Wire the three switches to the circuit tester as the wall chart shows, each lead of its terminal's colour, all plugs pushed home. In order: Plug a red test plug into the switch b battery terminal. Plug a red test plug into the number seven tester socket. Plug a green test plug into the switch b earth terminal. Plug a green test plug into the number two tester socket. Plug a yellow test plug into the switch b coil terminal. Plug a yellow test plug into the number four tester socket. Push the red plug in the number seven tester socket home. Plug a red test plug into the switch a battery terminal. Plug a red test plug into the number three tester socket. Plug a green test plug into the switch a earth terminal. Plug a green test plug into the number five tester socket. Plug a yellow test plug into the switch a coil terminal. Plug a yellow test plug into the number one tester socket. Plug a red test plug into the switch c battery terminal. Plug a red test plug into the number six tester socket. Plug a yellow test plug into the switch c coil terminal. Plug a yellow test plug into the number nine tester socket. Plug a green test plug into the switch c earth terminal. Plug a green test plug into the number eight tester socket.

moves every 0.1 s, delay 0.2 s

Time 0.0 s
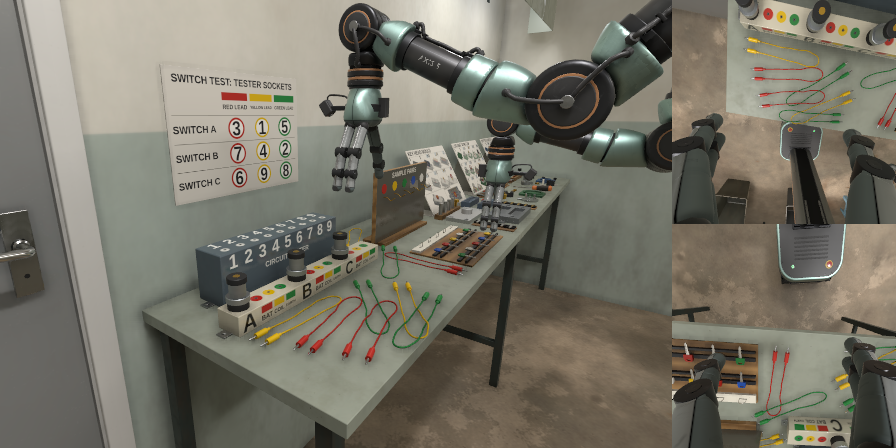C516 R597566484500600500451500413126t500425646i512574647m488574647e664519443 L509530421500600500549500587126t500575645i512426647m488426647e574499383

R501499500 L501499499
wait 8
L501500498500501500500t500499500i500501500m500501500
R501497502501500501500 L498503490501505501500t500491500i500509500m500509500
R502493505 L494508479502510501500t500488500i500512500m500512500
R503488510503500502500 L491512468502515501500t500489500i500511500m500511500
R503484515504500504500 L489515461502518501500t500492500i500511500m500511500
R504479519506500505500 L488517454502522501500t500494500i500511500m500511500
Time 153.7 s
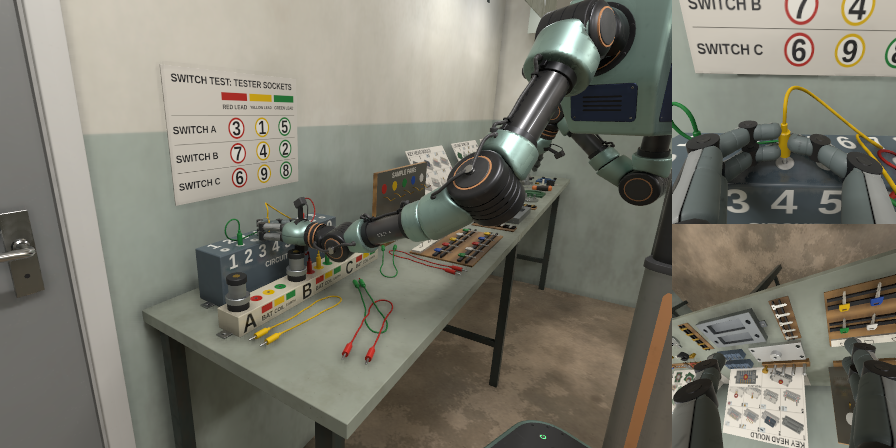C516 R661553582489589543421519441126t500425646i512574647m488574647e710550511 L454570482420501559559504580004t500512629i512489630m488490630e558533405

L501500500t500486491
L501504500
L501508500
L502511500
L501511500
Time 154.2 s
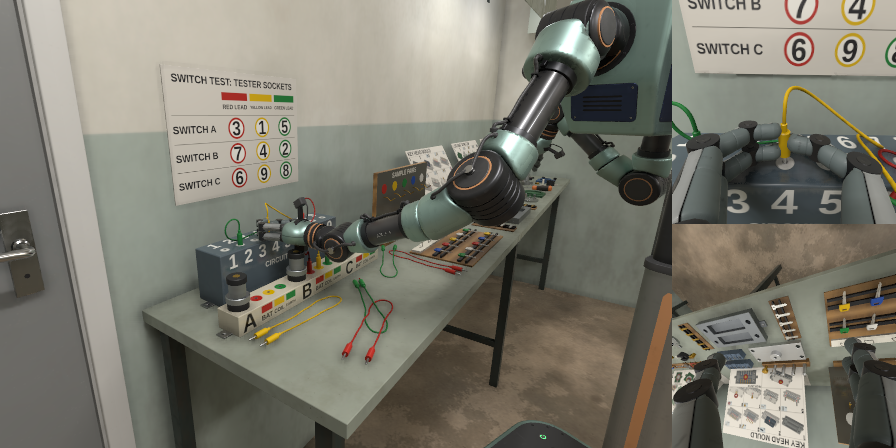C516 R661553582489589543421519441126t500425646i512574647m488574647e710550511 L454571482420500560560504580004t500511629i512489630m488490630e558533406

L501514499
L500516499
L501516499
L502514498
L502514498500500498500
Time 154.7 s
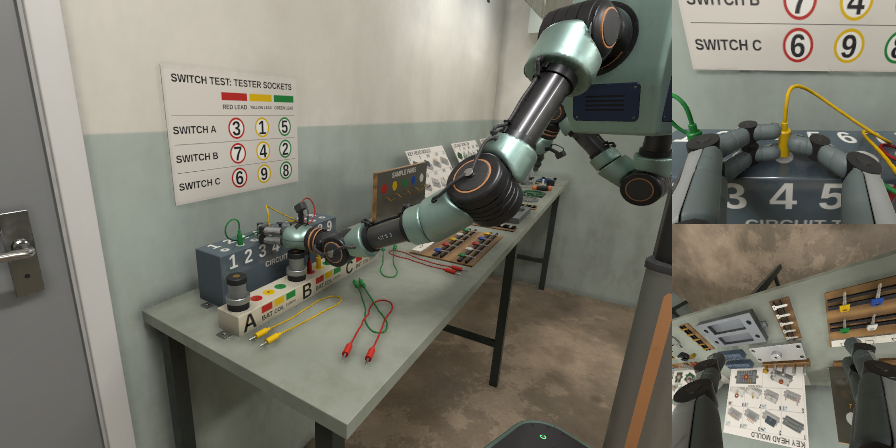C516 R662553581489589544421519441126t500425646i512574647m488574647e710550511 L454573482420499560560504580004t500511629i512489630m488490630e558535409

L501513498
L501508498
L501504498
L501501498
L501499499
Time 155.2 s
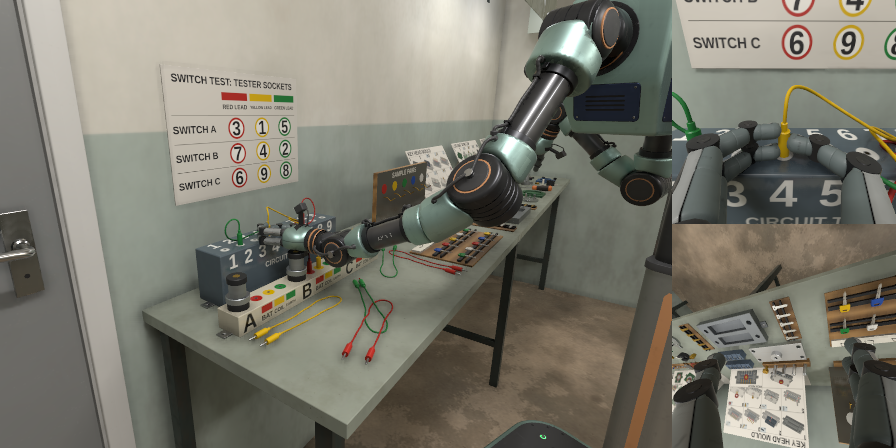C516 R662553581489589543421519441126t500425646i512574647m488574647e710550511 L454573482420500560560505580004t500511629i512489630m488490630e558534408

L502499499
L502499499
hold
hold
Lt500493496i500506497m500507497
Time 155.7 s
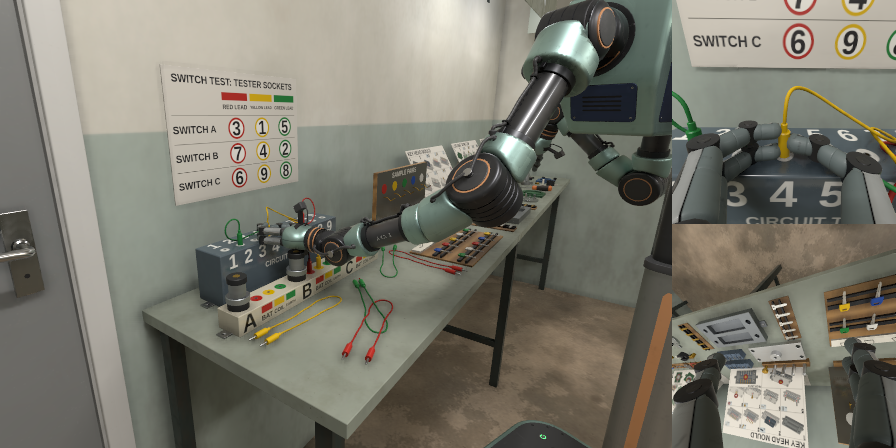C516 R661553582489589543421519441126t500425646i512574647m488574647e710550511 L454573482420501560560504580004t500511629i512489630m488490630e558534407

Lt500501500i500501500m500501500
Lt500501500i500499500m500499500
Lt500502500i500497500m500497500
Lt500503499i500496499m500496499
Lt500503499i500496499m500496499
Li500498500m500496500
Li500499500
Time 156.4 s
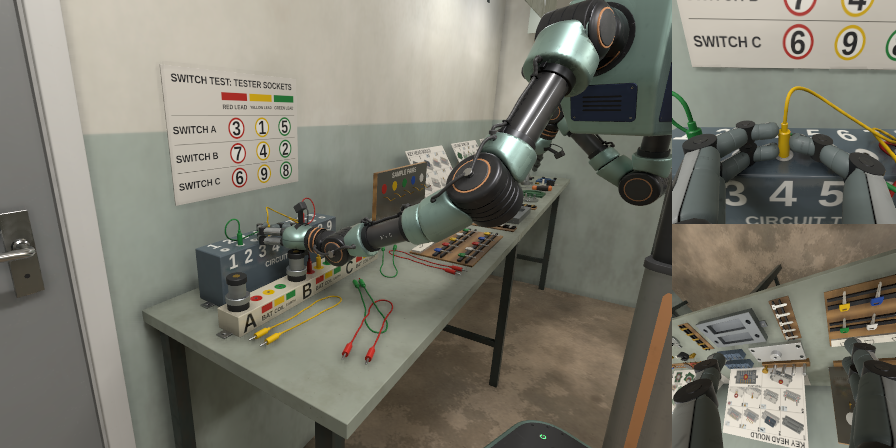C516 R661553582489589543421519441126t500425646i512574647m488574647e710550511 L455573482420501560560504580011t500515629i512486630m488487630e558534407

L503499497m500497501
L507499494m500497501
L513497490
L520495485
L527491481
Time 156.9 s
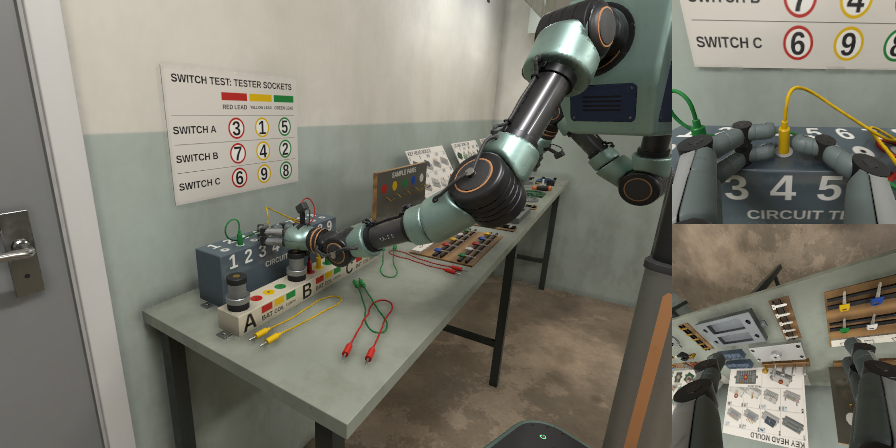C516 R661553582489589543421519441126t500425646i512574647m488574647e710550511 L457573480420501560560504580015t500516629i512484630m488483631e560533403

L532487478m500501500
L538482476
L545478476
L547478492502500501500
L544481520503500501500
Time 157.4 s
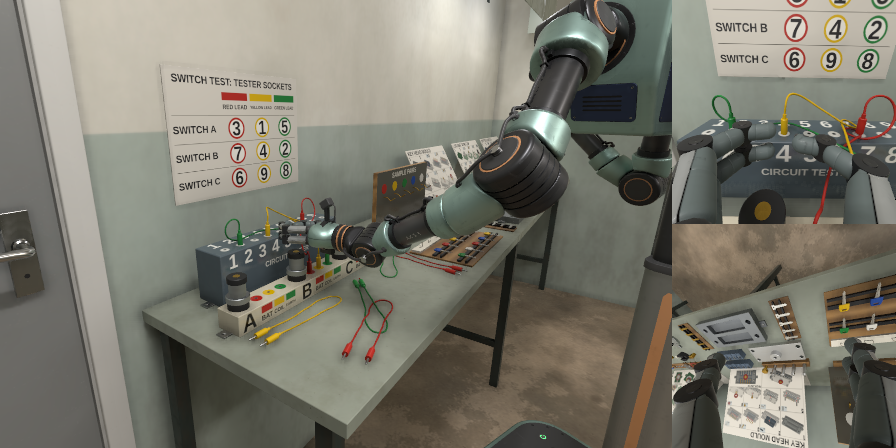C516 R661553581489589543421519441126t500425646i512574647m488574647e710550511 L477565467420501560560503580015t500517629i512484630m488484631e562519382

L535489542503500500500
L523501553503500499500
L511512553
L501517548501501499500
L491518538501501498500
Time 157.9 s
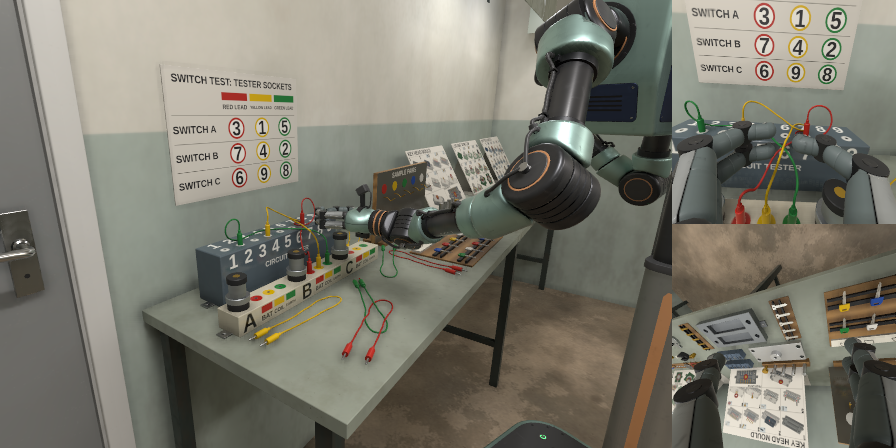C516 R661553582489589543421519441126t500425646i512574647m488574647e710550511 L491564488419499559559499581015t500517629i512484630m488484631e576534390

L484516525
L482512515
L485507510
L491503506
hold
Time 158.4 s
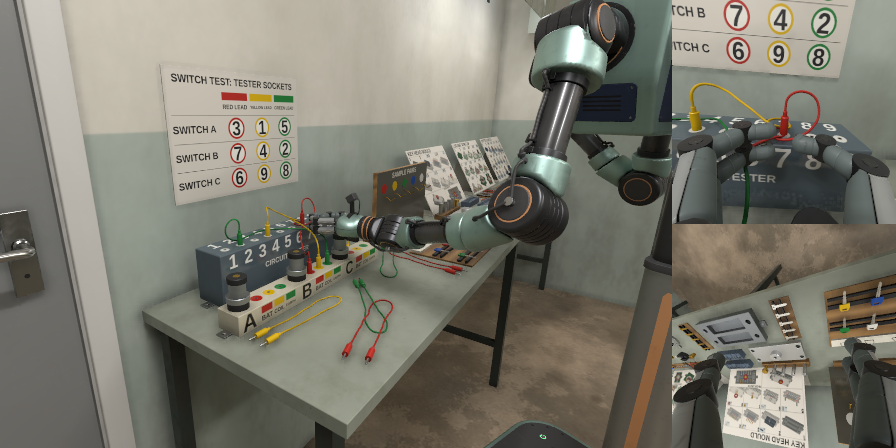C516 R661553582489589543421519441126t500425646i512574647m488574647e710550511 L483571501420500559559498580015t500517629i512484630m488484631e576543408

hold
hold
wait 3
L494500505
L487501509500500501500
L485501511
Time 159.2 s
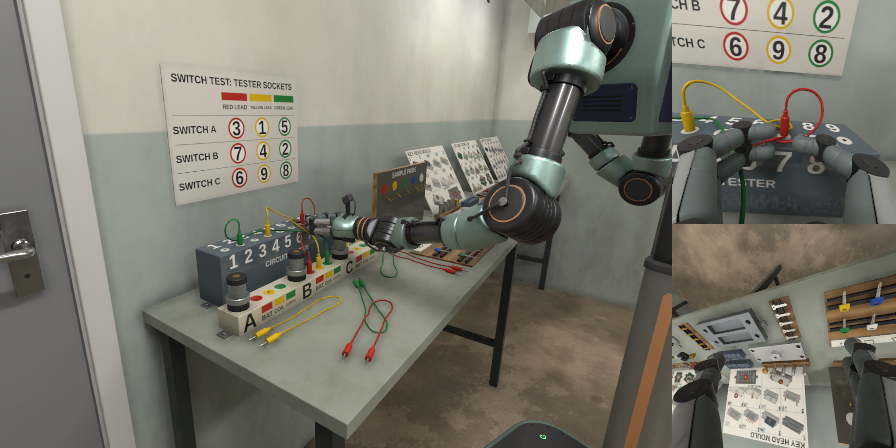C516 R661553582489589543421519441126t500425646i512574647m488574647e710550511 L482572503420500560560498580015t500517629i512484630m488484631e575543410

L487500510
L489499508
L489499508
L490500508
L493501505m500500501
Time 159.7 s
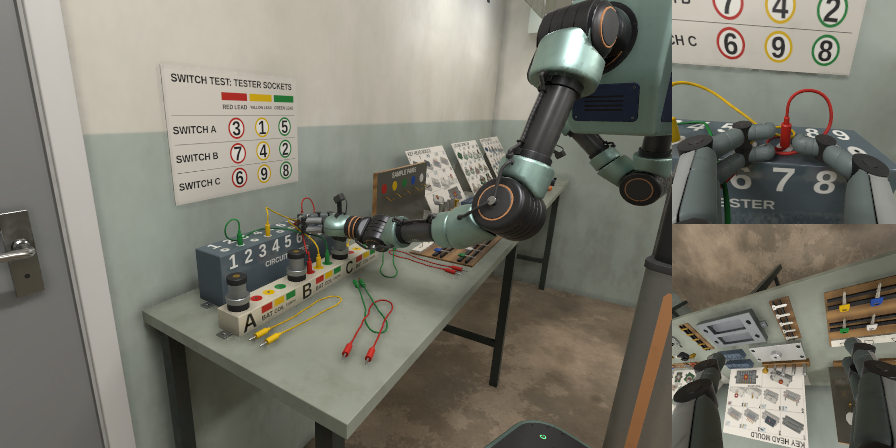C516 R662553581489589544421519441126t500425646i512574647m488574647e710550511 L476572506419499559559499581015t500517629i512484630m488484630e572544417

hold
Lm500501502
L498501502
hold
hold
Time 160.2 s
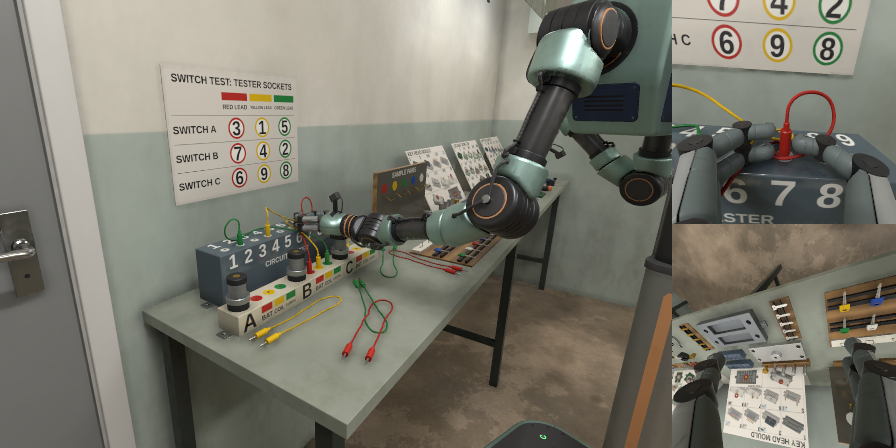C516 R662553581489589544421519441126t500425646i512574647m488574647e710550511 L475572508419500559559499581015t500517629i512484630m488484631e571544418

Lt500496500i500504500m500504500
Lm500505500
Lt500496501i500505501
Lt500501501i500505501m500500499
Lt500502500i500505500
Li500506500
Lt500498499i500502499m500501500
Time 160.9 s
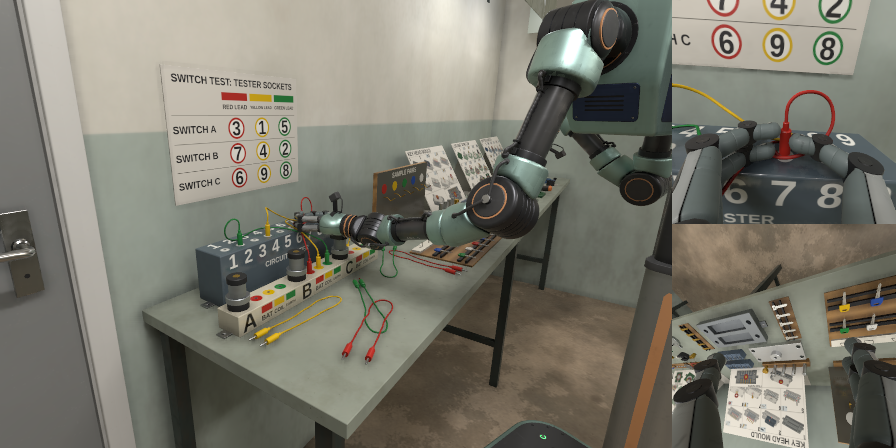C516 R662553581489589544421519441126t500425646i512574647m488574647e710550511 L474572508419500559559499581010t500514630i512490631m488484630e571544419

Lt500491495i500506495m500506498
Lt500486491i500511492m500511495
Lt500485490i500513491m500513494
Lm500511495
Lt500485491i500514491m500509497
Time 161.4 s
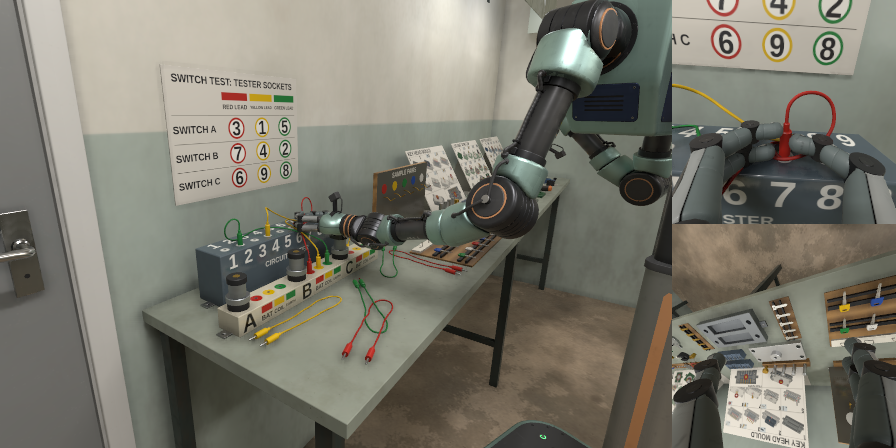C516 R662553581489589544421519441126t500425646i512574647m488574647e710550511 L474572508419500559559499581007t500513629i512490631m488488627e571544419

hold
Li500515491
Lt500485490i500516491m500508498
hold
hold
hold
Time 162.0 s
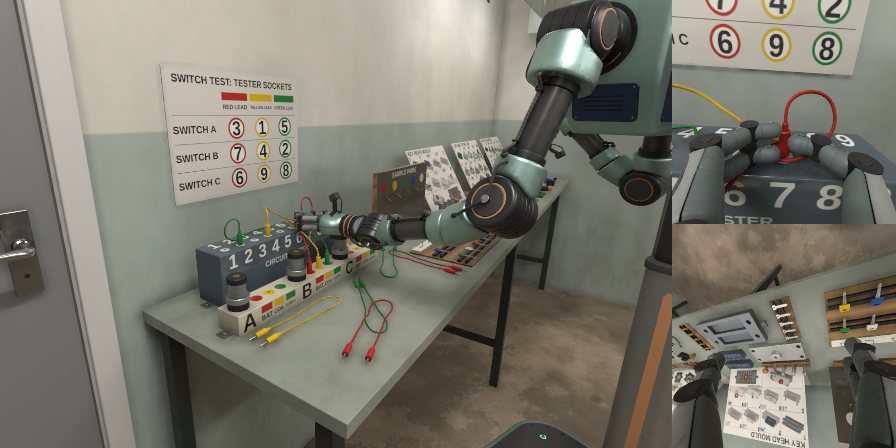C516 R662553581489589544421519441126t500425646i512574647m488574647e710550511 L474572508420500559559499580005t500512629i512490632m488489627e571544418

L499499501
L499498501
L499496501
L499493501
L499490501
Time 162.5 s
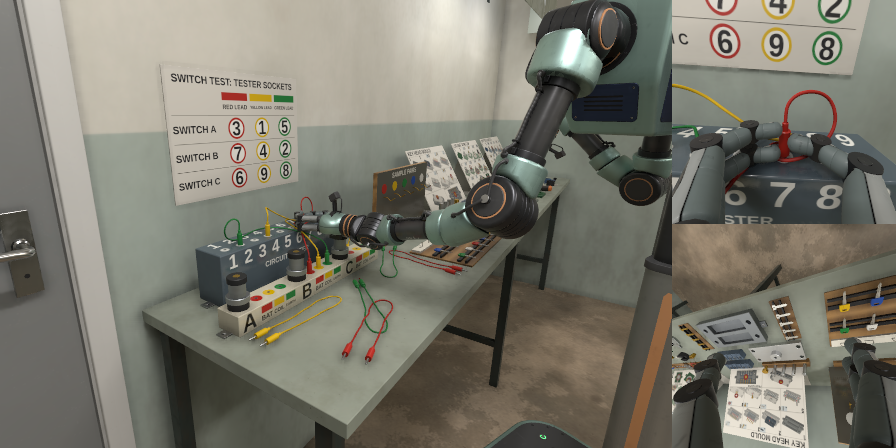C516 R661553582489589543421519441126t500425646i512574647m488574647e710550511 L474572508420500560560499580005t500512629i512490632m488489628e571544418

L499488501
L499485501
L501487500t500484489i500517489m500509496
L501490500
L501493500t500487492i500514491m500507497
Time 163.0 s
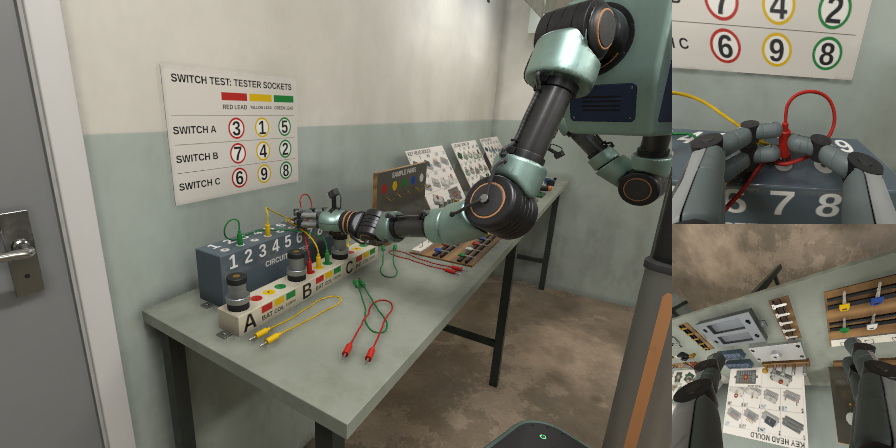C516 R661553582489589543421519441126t500425646i512574647m488574647e710550511 L474567509420500560560498580005t500512630i512490633m488489628e570543416

Lt500488493i500513492m500506498
L501497499
hold
hold
hold
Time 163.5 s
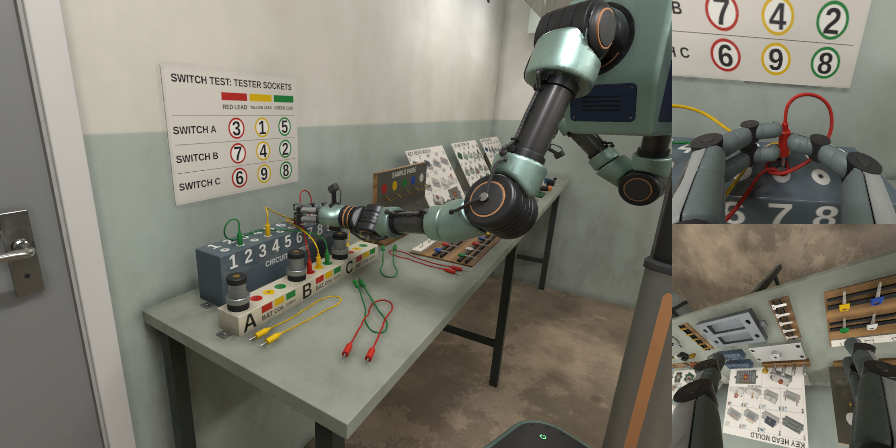C516 R661553582489589543421519441126t500425646i512574647m488574647e710550511 L474566509420500560560498580005t500512630i512490633m488489629e570543415

hold
hold
L503499498
L506500496
L511500493
L515500492
